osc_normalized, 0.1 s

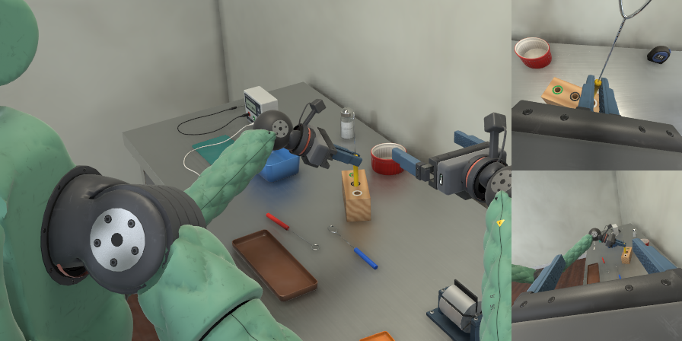R 537 -510 420, 66 74 -7, 74 -67 -4, 110. L 932 -255 149, 48 -72 -50, -84 -55 0, 9. Camera -671 -771 1090, 79 37 -49, 39 -92 -8

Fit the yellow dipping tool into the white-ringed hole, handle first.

[0.002, -0.001, -0.002, 0.000, 0.000, 0.000, -1.00, -0.008, -0.007, 0.002, 0.000, 0.000, 0.000, 0.99]
